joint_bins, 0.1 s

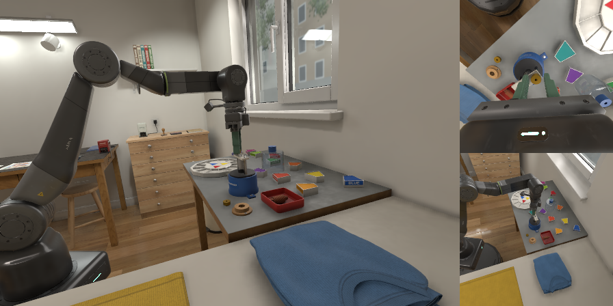R joints -33 39 51 0 90 -143, 596 264 138, 0 -1 -100, 8 100 -1, 31. Torso joints 245. Camera 652 -452 280, -11 97 -21, 99 10 -8

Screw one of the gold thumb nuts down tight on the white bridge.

128 128 128 128 128 128 1 128
